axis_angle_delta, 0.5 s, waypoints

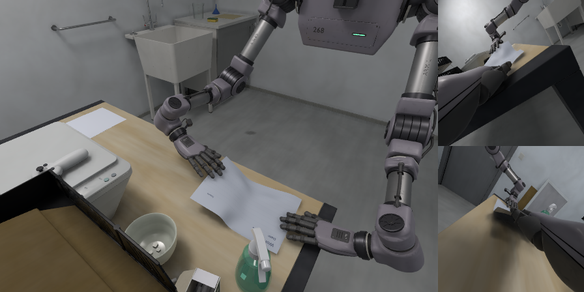R 503 -241 771, 4 32 -95, 13 94 32, 29, tips 55 104 74, 30 143 97, 5 153 102, -20 145 98, -44 123 85. L 504 162 702, 3 -37 -93, -6 93 -37, 29, tips 55 -104 74, 30 -143 98, 5 -153 102, -20 -145 97, -44 -122 85. Base. Camera 966 171 1347, -64 -47 -61, -59 81 -1

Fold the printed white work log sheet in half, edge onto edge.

right position: -0.3 -1.7 -7.0; rotation: 0.12 -0.23 -0.97 2.0; gripper: 2.9; thumb: 0.0 0.0 0.0; index: 0.0 0.0 0.0; middle: 0.0 0.0 0.1; ring: 0.0 0.0 0.0; little: 0.0 0.1 -0.1
left position: -0.4 0.2 -0.8; rotation: 0.97 0.25 0.06 2.6; gripper: 1.4; index: -0.1 0.2 0.1; middle: 0.0 1.5 1.4; ring: 0.0 -0.1 -0.1; little: 0.0 0.0 0.0
